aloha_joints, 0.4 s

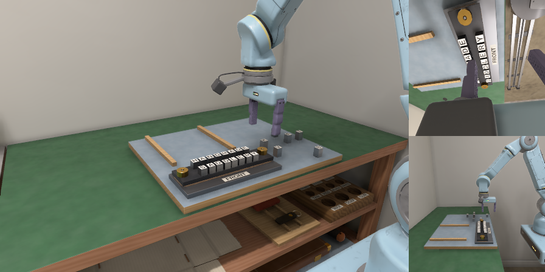R joints 12 18 10 120 -18 49 78, 466 -30 145, 0 0 -100, -100 0 0, 68. Torso joints 525. Camera -37 391 363, 81 -46 -37, -50 -87 0
[0.216, 0.314, 0.172, 2.094, -0.307, 0.859, 1.357, 0.94, 0.525]

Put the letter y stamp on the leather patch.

[0.218, 0.306, 0.172, 2.086, -0.309, 0.879, 1.347, 1.00, 0.525]
